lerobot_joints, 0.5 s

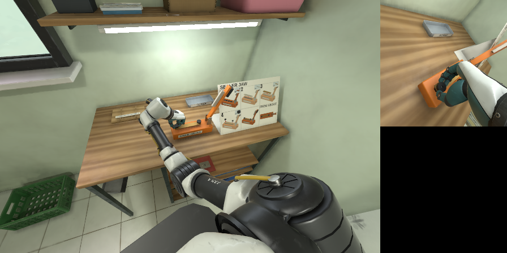R joints 37 -5 72 -40 -97 71, 561 -291 883, -1 1 -100, 22 -97 -1, 19, tips 16 30 124, 24 64 125, 6 64 125, -10 40 62, -21 39 56. Torso joints 348. Base. Head -34 45. Camera 77 -48 1449, 56 -39 -73, -56 -83 2
{"j1.pos": 37.1, "j2.pos": -4.9, "j3.pos": 71.8, "j4.pos": -40.4, "j5.pos": -97.1, "j6.pos": 70.9, "grip.pos": 20, "thumb_x.pos": 16.0, "thumb_y.pos": 29.8, "thumb_z.pos": 123.7, "index_x.pos": 23.9, "index_y.pos": 64.0, "index_z.pos": 124.8, "middle_x.pos": 5.9, "middle_y.pos": 63.7, "middle_z.pos": 124.5, "ring_x.pos": -9.9, "ring_y.pos": 39.8, "ring_z.pos": 62.4, "little_x.pos": -20.7, "little_y.pos": 39.2, "little_z.pos": 56.0, "t1.pos": 348.4, "forward.pos": 0.0, "left.pos": 0.0, "turn_left.pos": 0.0, "pan.pos": -34.1, "tilt.pos": 45.1}

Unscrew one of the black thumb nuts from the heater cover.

{"j1.pos": 25.9, "j2.pos": 7.8, "j3.pos": 95.6, "j4.pos": 1.9, "j5.pos": -83.3, "j6.pos": 8.9, "grip.pos": 4, "thumb_x.pos": 16.8, "thumb_y.pos": 48.7, "thumb_z.pos": 117.7, "index_x.pos": 22.7, "index_y.pos": 54.0, "index_z.pos": 121.8, "middle_x.pos": 6.0, "middle_y.pos": 53.6, "middle_z.pos": 121.4, "ring_x.pos": -9.8, "ring_y.pos": 40.6, "ring_z.pos": 56.8, "little_x.pos": -21.1, "little_y.pos": 40.3, "little_z.pos": 52.0, "t1.pos": 348.5, "forward.pos": 0.0, "left.pos": 0.0, "turn_left.pos": 0.0, "pan.pos": -33.9, "tilt.pos": 45.1}
